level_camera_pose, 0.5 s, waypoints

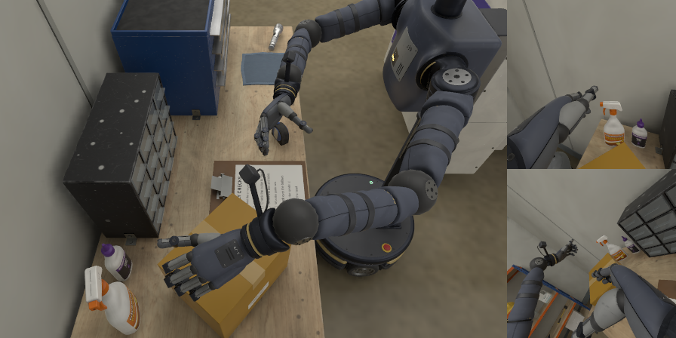R 80 641 572, 40 8 -91, -92 7 -39, 96, tips 15 -12 123, 21 106 124, 4 106 125, -13 107 122, -28 104 102. L -121 614 251, -54 81 24, 70 28 65, 0, tips 65 -96 80, 23 -81 105, 4 -84 111, -13 -79 106, -31 -68 91. Camera 962, 0 80 60, 100 0 0
R520660393540508409408507461096t500500500i500500500m500500500r500500500l500500500 L470653313446581524570528565000t500500500i500500500m500500500r500500500l500500500

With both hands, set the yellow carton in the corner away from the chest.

R520665384537511408407498462096 L465656308452588508573534560000
